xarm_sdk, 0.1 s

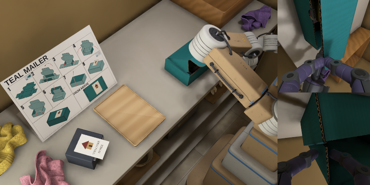R 439 -112 97, 85 40 -35, -34 92 20, 17, tips 0 -17 146, 0 17 147. L 370 -42 159, 56 -50 -66, 74 -4 67, 0, tips 0 7 145, 0 -3 144. Base. Camera 6 889 1150, 39 -43 -81, -73 -69 1
right.set_servo_cartesian([439.2, -111.6, 97.1, 150.5, 66.0, 173.3])
right.set_gripper_position(116)
right.move_thumb(0.0, -17.1, 145.9)
right.move_index(0.0, 16.7, 146.5)
left.set_servo_cartesian([369.6, -42.0, 158.7, 134.5, 20.5, 67.5])
left.set_gripper_position(0)
left.move_thumb(0.0, 6.6, 144.7)
left.move_index(0.0, -3.4, 144.2)
base.move(0.0, 0.0, 0.0)

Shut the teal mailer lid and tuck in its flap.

right.set_servo_cartesian([413.6, -116.6, 96.9, 142.1, 64.8, 172.6])
right.move_index(0.0, 16.7, 146.6)
left.set_servo_cartesian([370.0, -42.2, 158.0, 134.6, 20.5, 67.5])
left.move_thumb(0.0, 4.0, 143.7)
left.move_index(0.0, -1.1, 143.4)
base.move(-0.1, 0.0, 0.0)
